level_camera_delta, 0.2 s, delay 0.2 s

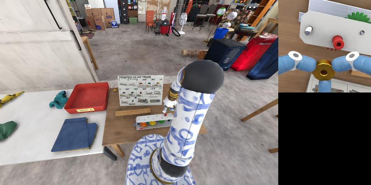R 225 645 410, 0 100 1, -98 -1 21, 25, tips 0 -21 132, 17 9 132, -17 10 132. Base. Camera 778, 0 73 68, 100 0 0

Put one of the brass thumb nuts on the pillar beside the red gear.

R535499463499523500485t500504498i493496496m508496495 B500500500
